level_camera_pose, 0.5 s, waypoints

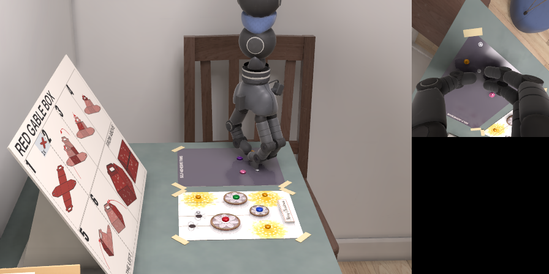R 110 613 1232, 0 100 0, 62 0 -79, 13, tips 0 -19 159, 15 17 160, -15 17 160. Base. Camera 1426, 0 42 91, 100 -1 0
R528653558500600500562500421013t500500500i500500500m500500500 B500500500

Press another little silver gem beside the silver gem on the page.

R527654559500600500562500421015t500499500i500501500m500501500
